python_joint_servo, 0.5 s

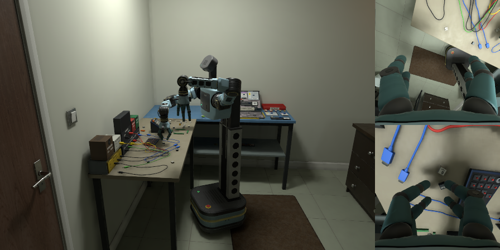R joints 71 17 -81 91 71 -95 93, 453 -19 859, -1 -3 -100, 94 -35 0, 25, tips 19 -21 131, 19 20 131, -19 21 131, -19 -21 131. L joints -6 121 22 103 124 -95 112, 412 363 1132, 0 0 -100, -1 -100 0, 112, tips 19 66 131, 19 -66 131, -19 -66 131, -19 66 131. Torso joints 670. Base. Camera 866 1882 1600, -29 -91 -31, -95 30 -1
right.servo_j([1.235, 0.289, -1.415, 1.591, 1.236, -1.664, 1.624])
right.gripper.move(0.025)
right.move_thumb(0.019, -0.021, 0.131)
right.move_index(0.019, 0.020, 0.131)
right.move_middle(-0.019, 0.021, 0.131)
right.move_ring(-0.019, -0.021, 0.131)
left.servo_j([-0.097, 2.118, 0.380, 1.798, 2.162, -1.662, 1.954])
left.gripper.move(0.112)
left.move_thumb(0.019, 0.066, 0.131)
left.move_index(0.019, -0.066, 0.131)
left.move_middle(-0.019, -0.066, 0.131)
left.move_ring(-0.019, 0.066, 0.131)
torso.move(0.670)
base.move(0.000, 0.000, 0.000)

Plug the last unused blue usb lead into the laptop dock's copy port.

right.servo_j([1.148, 0.146, -1.394, 1.662, 1.138, -1.707, 2.391])
right.move_ring(-0.019, -0.022, 0.131)
left.servo_j([-0.098, 2.120, 0.381, 1.797, 2.164, -1.662, 1.954])
